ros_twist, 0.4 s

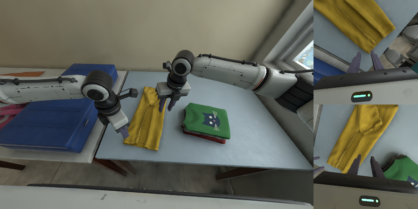R 474 -21 894, 6 16 -99, 32 -94 -13, 38. L 346 163 883, 0 0 -100, -74 -67 0, 38. Base. Head 3 50. Camera 147 4 1314, 64 3 -76, 5 -100 0

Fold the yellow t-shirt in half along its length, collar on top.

right_twist: {linear: {x: -0.084, y: 0.004, z: -0.005}, angular: {x: -0.05, y: -0.05, z: 0.65}}
right_gripper: {position: 0.038}
left_twist: {linear: {x: -0.001, y: 0.001, z: -0.003}, angular: {x: -0.08, y: -0.04, z: -0.49}}
left_gripper: {position: 0.038}
cmd_vel: {linear: {x: 0.000, y: 0.000}, angular: {z: 0.000}}
head: {pan: 0.00, tilt: 0.00}
